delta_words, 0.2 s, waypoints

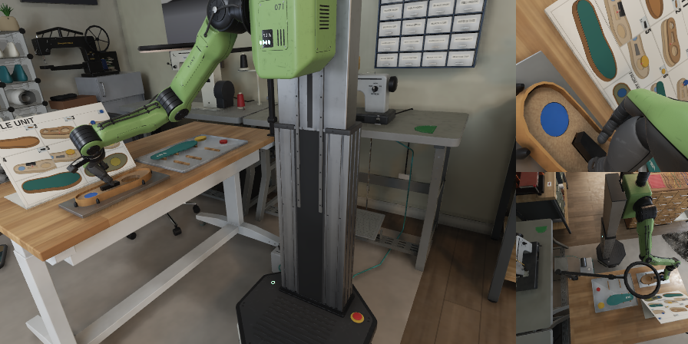R -536 409 994, 27 90 36, -78 -2 63, 13, tips 15 28 125, 15 65 126, 7 45 64, -10 42 57. Base. Camera 464, -2 38 92, 100 7 0

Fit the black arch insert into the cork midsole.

R up 19 away 1 tipaway 2 open 5t500497500i500503500m500500502r500499501
